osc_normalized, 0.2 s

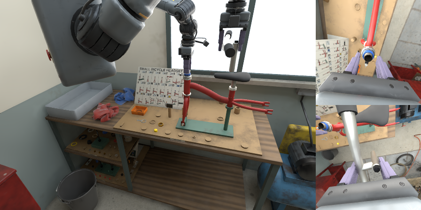R 515 -240 539, 0 0 -100, 64 -77 1, 61. L 507 2 390, 0 0 -100, -76 -65 0, 47. Base. Camera -79 -694 698, 42 75 -50, 85 -52 -6

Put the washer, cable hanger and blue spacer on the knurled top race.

[0.000, 0.000, 0.000, 0.000, 0.000, 0.000, -0.09, -0.088, 0.090, 0.188, 0.000, 0.000, 0.000, 0.00, 0.000, 0.000, 0.000]
